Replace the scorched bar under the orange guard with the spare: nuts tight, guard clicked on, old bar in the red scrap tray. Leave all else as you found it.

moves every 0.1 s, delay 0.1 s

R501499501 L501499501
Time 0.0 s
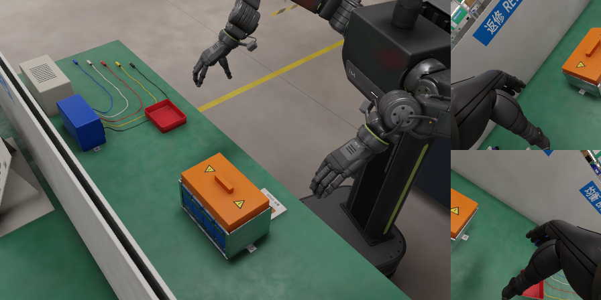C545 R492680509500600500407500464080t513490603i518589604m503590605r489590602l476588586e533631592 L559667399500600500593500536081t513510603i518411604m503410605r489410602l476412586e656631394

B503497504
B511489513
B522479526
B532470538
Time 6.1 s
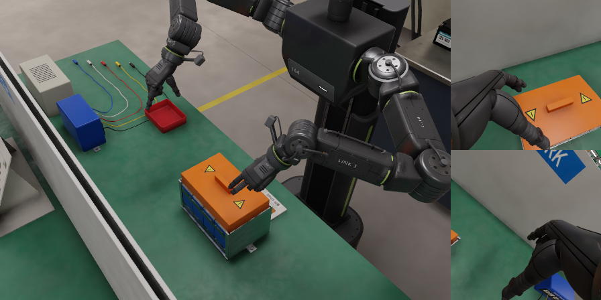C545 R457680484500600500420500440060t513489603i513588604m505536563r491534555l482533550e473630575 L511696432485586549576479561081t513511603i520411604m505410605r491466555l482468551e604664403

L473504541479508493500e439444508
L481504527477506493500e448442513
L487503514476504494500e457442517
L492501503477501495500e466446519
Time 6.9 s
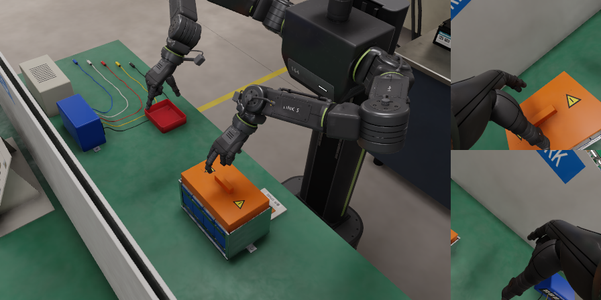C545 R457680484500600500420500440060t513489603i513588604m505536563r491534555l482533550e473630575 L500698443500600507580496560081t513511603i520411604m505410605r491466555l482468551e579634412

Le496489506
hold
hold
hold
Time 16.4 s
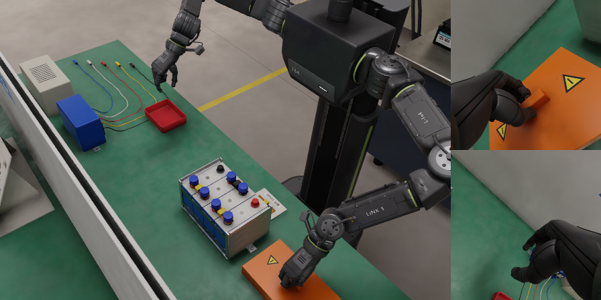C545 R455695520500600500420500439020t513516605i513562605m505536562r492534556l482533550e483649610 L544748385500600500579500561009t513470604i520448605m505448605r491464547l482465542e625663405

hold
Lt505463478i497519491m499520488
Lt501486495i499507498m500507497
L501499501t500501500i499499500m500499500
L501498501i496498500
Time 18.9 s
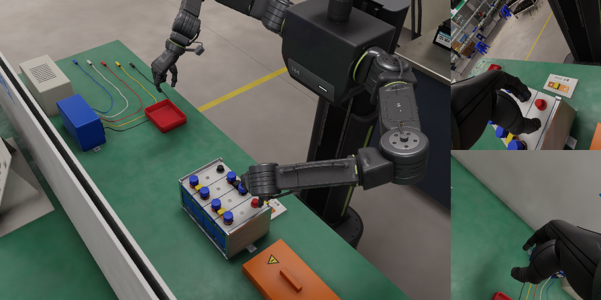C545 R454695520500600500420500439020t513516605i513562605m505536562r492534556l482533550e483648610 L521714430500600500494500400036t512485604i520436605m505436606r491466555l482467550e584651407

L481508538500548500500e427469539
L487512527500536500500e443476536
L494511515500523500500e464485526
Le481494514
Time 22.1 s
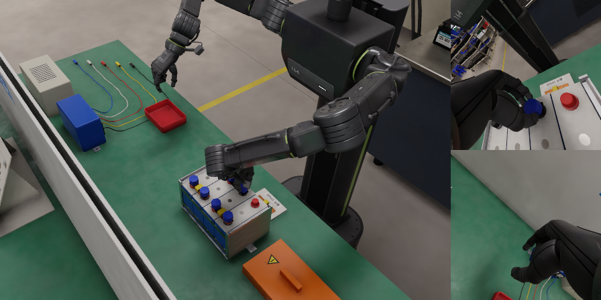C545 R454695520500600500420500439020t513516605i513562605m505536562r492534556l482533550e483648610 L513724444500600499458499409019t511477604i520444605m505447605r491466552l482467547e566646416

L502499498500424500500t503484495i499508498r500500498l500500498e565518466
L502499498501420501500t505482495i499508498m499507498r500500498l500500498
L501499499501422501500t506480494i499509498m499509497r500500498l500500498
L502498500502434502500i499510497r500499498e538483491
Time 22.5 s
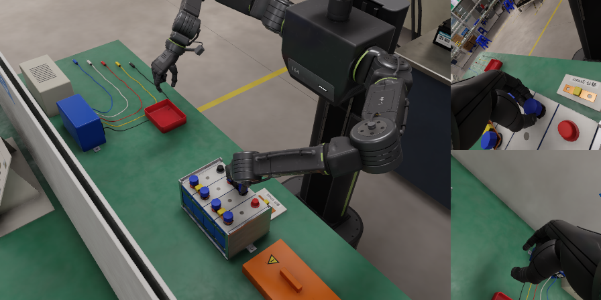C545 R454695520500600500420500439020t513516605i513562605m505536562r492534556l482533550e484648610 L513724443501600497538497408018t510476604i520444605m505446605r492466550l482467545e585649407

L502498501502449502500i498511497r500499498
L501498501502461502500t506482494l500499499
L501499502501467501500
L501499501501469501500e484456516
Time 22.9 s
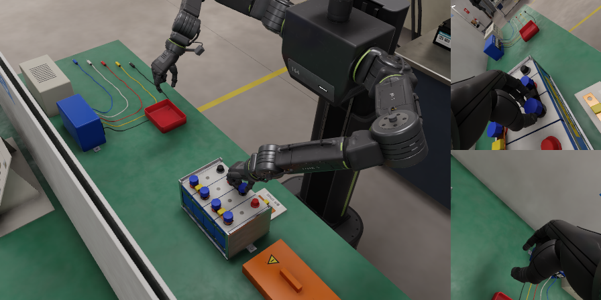C545 R454695520500600500420500439020t513516605i513562605m505536562r492534556l482533550e483648610 L513724443501600499578499438018t511476604i520444605m504448605r492466548l482466543e589640407

L502499502500472500500e484462516
L502499503501474500500t505480493m500507497r500499499l500499499e496488505
L502499503501476500500
L501499502501476501500
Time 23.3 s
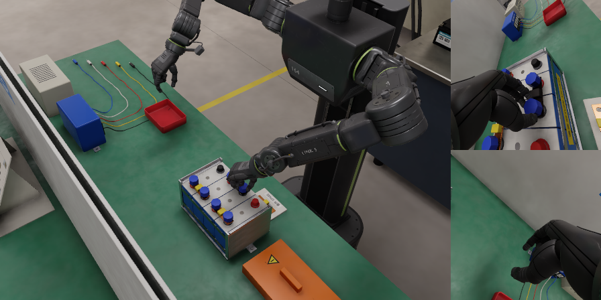C545 R454695520500600500420500439020t513516605i513562605m505536562r492534556l482533550e483648610 L513724443502600500593498463018t510477604i520445605m504447605r492465547l482465543e588633410

L501499501500476502500
L501499501499475501500t508480494r500499500e516536488
L501499501499474501500
L501499501499462500500
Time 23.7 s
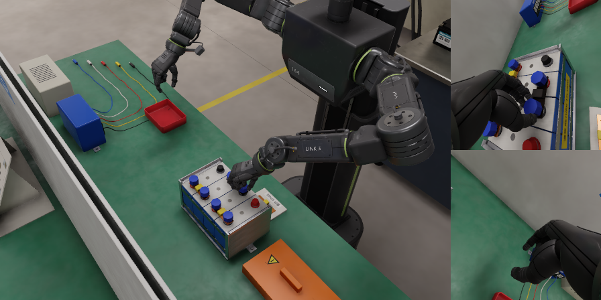C545 R455695520500600500420500439020t513516605i513562605m505536562r492534556l482533550e484649610 L514724443501600500599499489018t510476604i520445605m504447605r492464547l482465542e593643406

L501499501500445500500e484529500
L500499501500431501500e462519508
L500498502499423502500e443499517
L500499503499420502500e425476532
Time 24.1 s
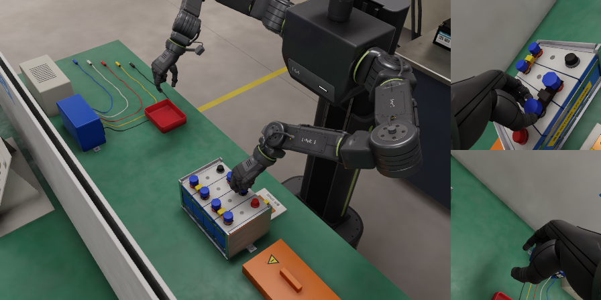C545 R455694520500600500420500439020t513516605i513562605m505536562r492534556l482533550e483648610 L514724443502600502586497551018t511476604i520444605m504447605r492464547l482465542e585649407

L499499502498419501500e416454550
L499498502497419500500e418445563
L499498501497419500500t508480493e429453567
L499498500497418500500e443467563
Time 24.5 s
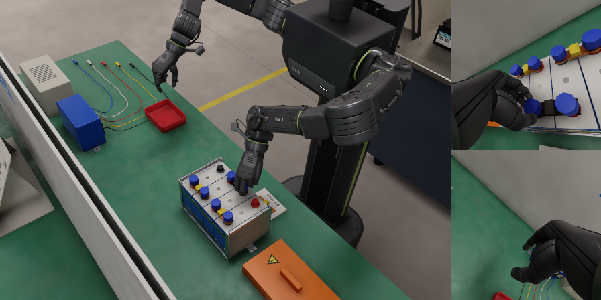C545 R455695520500600500420500439020t513516605i513562605m505536562r492534556l482533550e483648610 L514724443501600502517497599018t511476604i520444605m504447605r492464547l482465542e561635423

L499498500497420500500e455480555
L499498500498438500500e470490539
L498498500499462500500
hold
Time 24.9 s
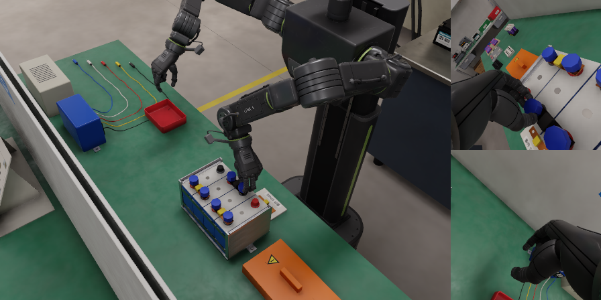C545 R454695520500600500420500439020t513516605i513562605m505536562r492534556l482533550e483648610 L514723444500600501448500586018t511476604i520444605m504447605r492464547l482465542e551630436

L499498499
hold
hold
Lt507483495i499510497m500507497e498497504
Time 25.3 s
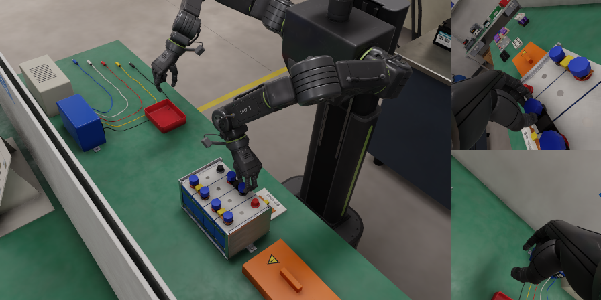C545 R454695520500600500420500439020t513516605i513562605m505536562r492534556l482533550e483648610 L514723444500600501443500582018t511476604i520444605m504447605r492464547l482465542e550630437

L499497499500504500500t503493499i499504499m500503499
L499495498500524500500t500501500i500499500m500499500e503485506
L498493498499548500500t500501500i500499500
L499494499500567500500t500501500i500498500m500498500e521481487
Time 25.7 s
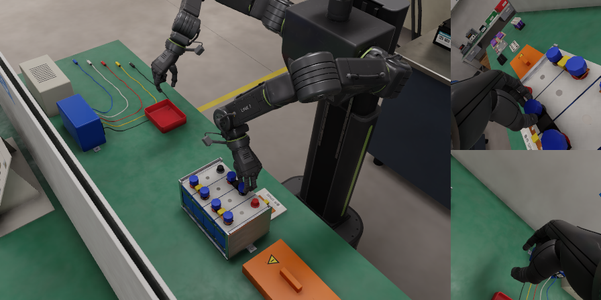C545 R454695520500600500420500439020t513516605i513562605m505536562r492534556l482533550e483648610 L514723443500600501461499592022t511479604i519442606m504445606r492464547l482465542e551626438

L501496500500576500500t500501500i500498500e534496465
L502498501500579500500t500503499i500495500m500496499e542503455
L502499502500580500500t501504500i500497500m501494500r500500503l500501501e554517443
L502499502500581500500t501504500m501495500l500502504e568533436
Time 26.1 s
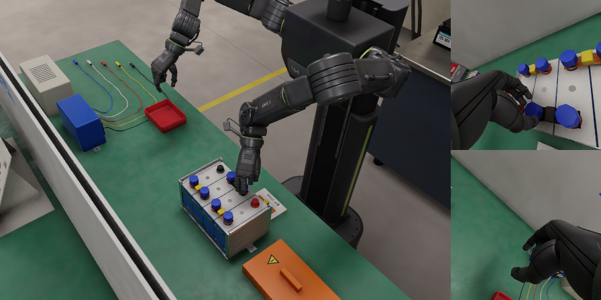C545 R454695520500600500420500439020t513516605i513562605m505536562r492534556l482533550e483648610 L513722443501600501542499591029t511482604i520439606m504441605r492464548l482465543e562625427

L502499502500581501500t501502500r500503504l501503504e581548434
L502499500500581502500t501500500r500502505l501501505e586554443
L503499498500579502500r500500503e576548460
L503499497499568503500r500499503e555530477
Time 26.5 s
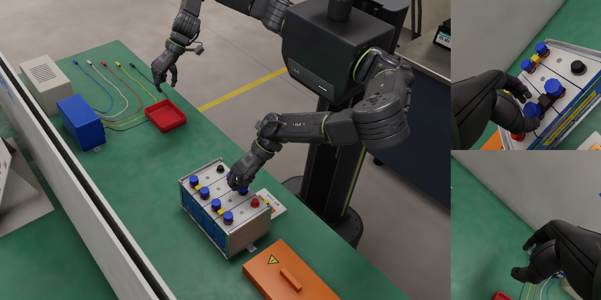C545 R454695520500600500420500439020t513516605i513562605m505536562r492534556l482533550e483648610 L514722444503600501596496526032t512483604i519438606m505439605r492466553l482467548e586639408

L501498497500555503500r500500502l500500502
L500498498501544503500
L499498498501539502500e492475508
L498498498500537502500e494492503
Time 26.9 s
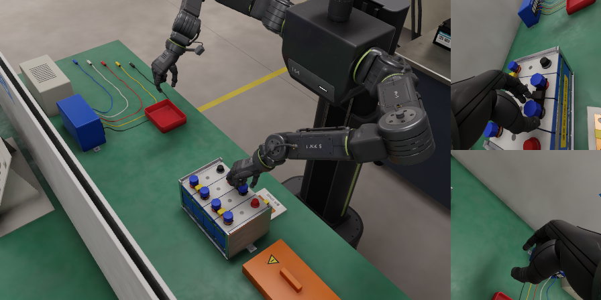C545 R454695520500600500420500439020t513516605i513562605m505536562r492534556l482533550e483649610 L514722444502600500596498471032t512483604i519438606m505439605r492466555l482467550e592638407

L498498498500537502500e505521494
L499499499500538502500e511545489
L502499500501540501500
L503499500501549500500
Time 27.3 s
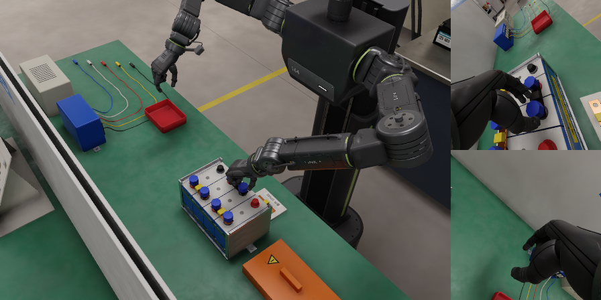C545 R454695520500600500420500439020t513516605i513562605m505536562r492534556l482533550e483648610 L513722443501600499576499436032t512483604i519438606m505439605r492466555l482467550e593647405

L502499500501561500500
L501500502501572500500e459528509
L501500502502578500500e446517516
L501501503502579500500e438502524
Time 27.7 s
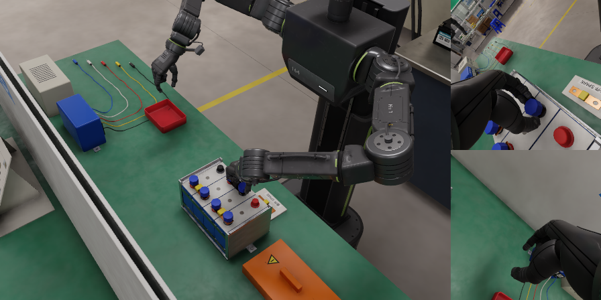C545 R454695520500600500420500439020t513516605i513562605m505536562r492534556l482533550e483649610 L514722443500600498517498401032t512483604i519438606m505439605r492466555l482467550e584657407

L501503503502579500500e428475535
L501502502501566500500e435461538
L500501499500543500500
Le475479519
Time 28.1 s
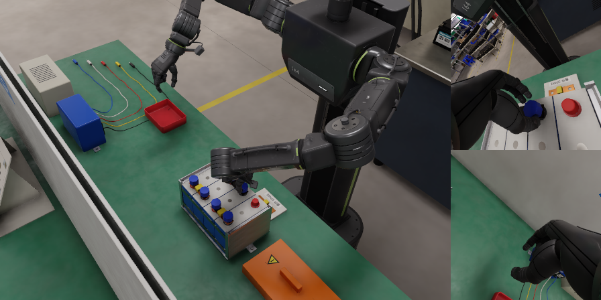C545 R454695520500600500420500439020t513516605i513562605m505536562r492534556l482533550e483648610 L513723444500600501446501416032t512483604i519438606m505439605r492466555l482467550e565649416

hold
L502499498
hold
hold
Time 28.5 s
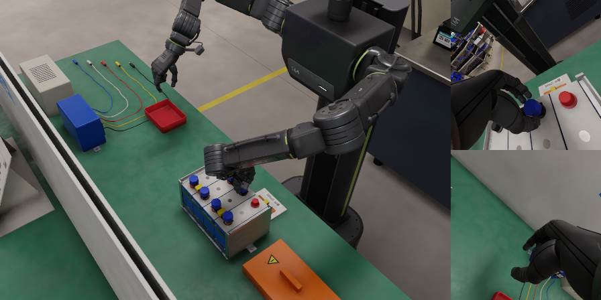C545 R454695520500600500420500439020t513516605i513562605m505536562r492534556l482533550e483648610 L513723443500600501440500420032t512483604i519438606m505439605r492466555l482467550e563646419

Lt500495500i500506500m500505500
hold
Li500506500m500505500
Lt500496500i500501500m500505500
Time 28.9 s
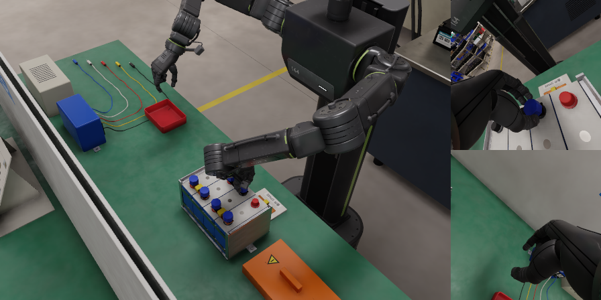C545 R454695520500600500420500439020t513516605i513562605m505536562r492534556l482533550e483648610 L513723443500600500440500420023t512479605i520443606m505444606r492466555l482467550e563646419

Lt500501500m500505500
Lt500496499i500504499m500502499
Lt501491498i500507498m500504498r500500498l500500498
Lt501488497i499508498m500505497
L501500499500488500500t501490498r500500498l501500498
L501500500500467500500t501490498r500500498l501499498
L502500500500446500500r500500498e544514472
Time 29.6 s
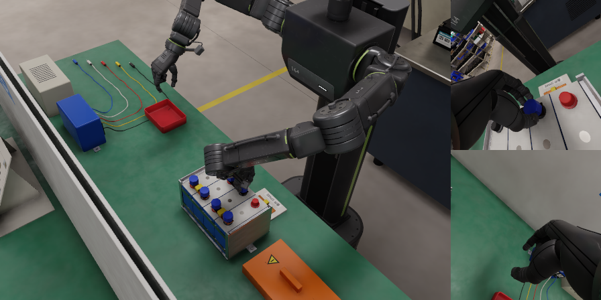C545 R454695520500600500420500439020t513516605i513562605m505536562r491534556l482533550e483648610 L513723443500600500445500416021t513478604i520444605m505444605r492466553l482467548e565646417

L502500499500434501500t501489497i499508498m500506498r500500498l500500498e558519467
L501499499500428501500t501487496r500500498l500500498e562516470
L501499499500426501500t502485496i499508498m500507498r500500498
L501499499501426501500t503486496r499500498l500500498
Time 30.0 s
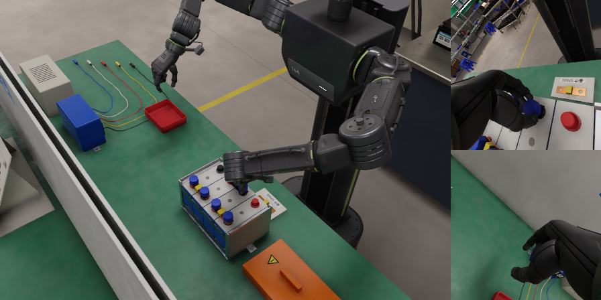C545 R454695520500600500420500439020t513516605i513562605m505536562r492534556l482533550e484649610 L514723443500600498511498401020t511477604i520445605m505444605r492466551l482467545e582650408

L501499499501428502500r499500498
L500499500501435502500m500508497r500499498l500499498
L501499500502449503500e492443516
L502499500502462502500e486453517
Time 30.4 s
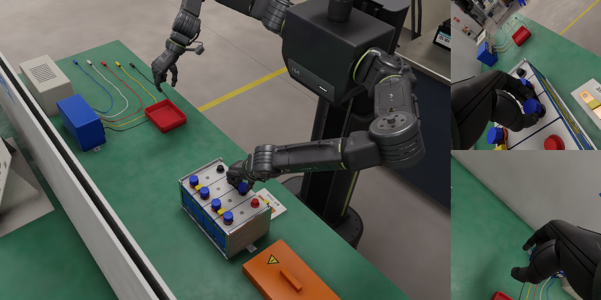C545 R455695520500600500420500439020t513516605i513562605m505536562r492534556l482533550e483649610 L513723443501600498577497436020t513478604i521444605m505445605r492465548l482466543e588637408

L503499502502471501500e495479508
L502499502502475500500i498509498r499499499l500499500
L502499501501476500500t501487497i498508498m500506498
L501499500500471501500t503486496m500507498e522543483
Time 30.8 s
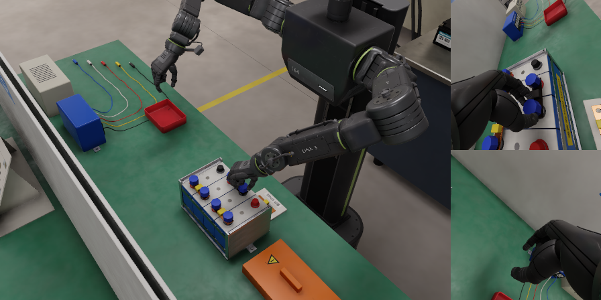C545 R454695520500600500420500439020t513516605i513562605m505536562r492534556l482533550e483649610 L514723443501600500593499464020t511478604i520445605m505445605r492464547l482465543e589634409

L501499500499457501500t504485496
L501499499499442501500
L501499499499431501500t506486496m500508497e481534499
L500498499499426502500e459518509
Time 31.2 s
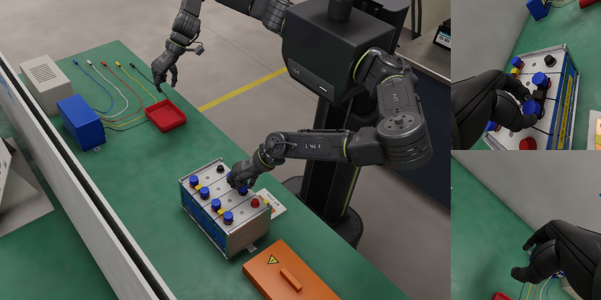C545 R454695520500600500420500439020t513516605i513562605m505536562r492534556l482533550e483648610 L514723443502600500600498509020t511477604i520445606m505444605r491464547l482465543e591648405

L500499500499425502500e439496521
L500499501499425501500e427473534
L501499501498425500500e421453550
L501498501498424500500e425448560
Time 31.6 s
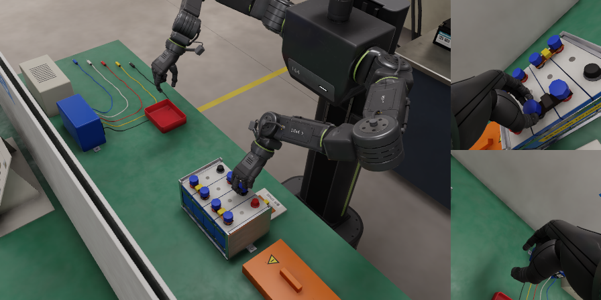C545 R455695520500600500420500439020t513516605i513562605m505536562r492534556l482533550e483648610 L514723443501600502563498578020t513478604i520445605m505445605r491464547l482465543e572643413

L501498500497424499500e435455563
L501498500497424499500e447468559
L501498500498424499500e458481552
L500498501499431500500e469489542
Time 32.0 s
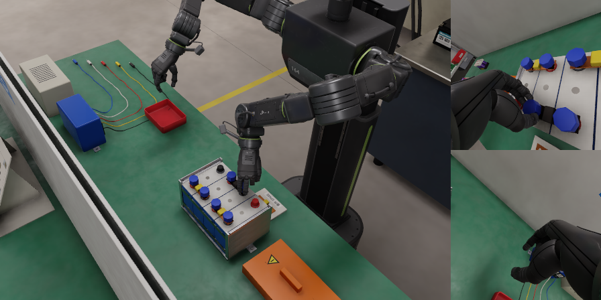C545 R454695520500600500420500439020t513516605i513562605m505536562r492534556l482533550e483648610 L514723443501600501486499599020t513478604i520445605m505445605r491464547l482465543e554631432

L500498501499452500500
L500498501500473500500
hold
hold
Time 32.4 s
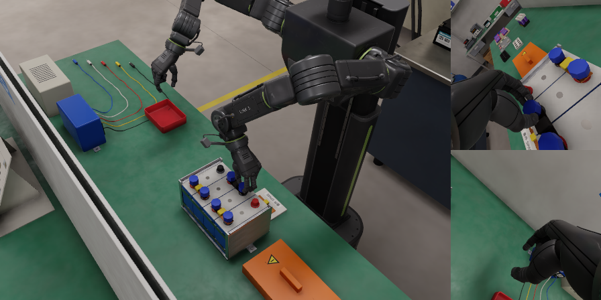C545 R454695520500600500420500439020t513516605i513562605m505536562r492534556l482533550e483648610 L514723443500600500440500580020t513478604i520445605m505445605r491464547l482465543e550630438

hold
hold
Lt502490498i499505499m500505499e498496505
L501497501500504500500t501498500i500501500m500501500
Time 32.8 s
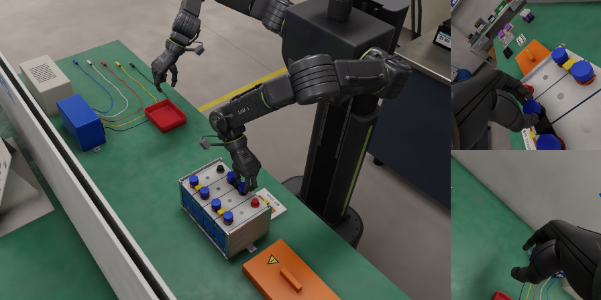C545 R454695520500600500420500439020t513516605i513562605m505536562r492534556l482533550e483648610 L514723443500600500438500579020t513478604i520445606m505445605r491464547l482465543e549630438

L500495500500522500500t500501500i500499500m500499500
L501494500500544500500t500502500i500499500e509478504
L501495500500561499500t500502500i500498500m500498500e517479493
L503496501500570499500t500503500i500497500m500498500e527493472
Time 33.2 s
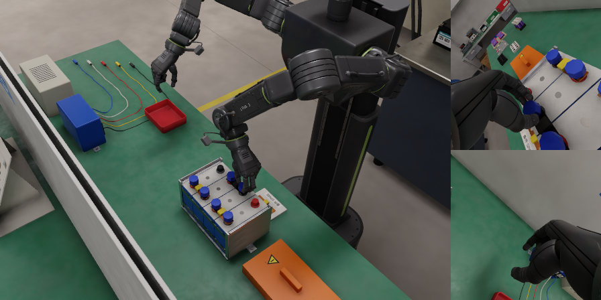C545 R454695520500600500420500439020t513516605i513562605m505536562r492534556l482533550e483648610 L513722443500600500461500592024t512480604i520444606m505443606r491464547l482465543e551624439

L503498502500573499500t500504500i500496500m500496500e535501460
L502499501501574500500t500503500i500496500r500501501l500501501e545512449
L501500501501574501500t500501500r500501504l500500502e556523442
L501499502500574501500r500501503l500501503e568539436
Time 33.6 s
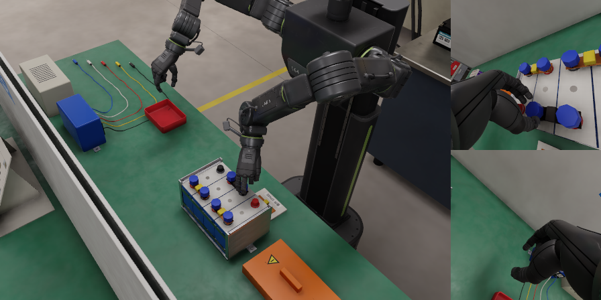C545 R454695520500600500420500439020t513516605i513562605m505536562r492534556l482533550e483648610 L514722443501600501538499592031t512483604i520439606m505439606r491465548l482465543e564626425

L502499501500574501500r500501506l501502505e576547440
L502499499500574502500e577549451
L503499497500572502500l500500502e568542466
L502499497500570502500r500500502l500500501e552529479
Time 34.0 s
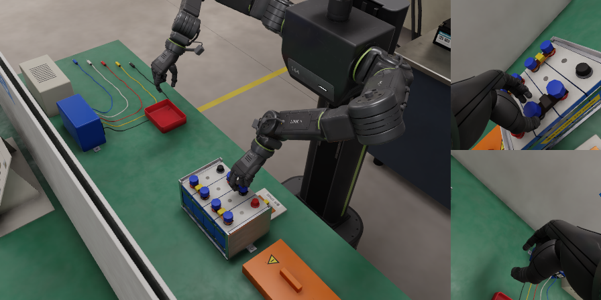C545 R454695520500600500420500439020t513516605i513562605m505536562r492534556l482533550e484648610 L514722444503600501593497536032t513483604i520438606m505439606r491466554l482467548e586639408

L501499498500563502500l500500501e529508491
L500498498501554503500
L498498497501547503500e502497500
L497498497501545502500l500500501e505521495
